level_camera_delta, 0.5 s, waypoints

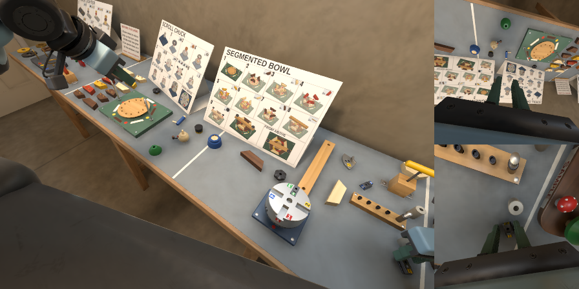R 461 524 108, 0 100 -1, 99 0 -14, 30. L -227 239 440, 19 82 54, -79 -19 58, 21. Base. Head 19 48. Camera 554, 0 74 67, 100 0 0

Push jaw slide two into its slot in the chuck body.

R500509500500500500500 L500500500 B500500500 E499500
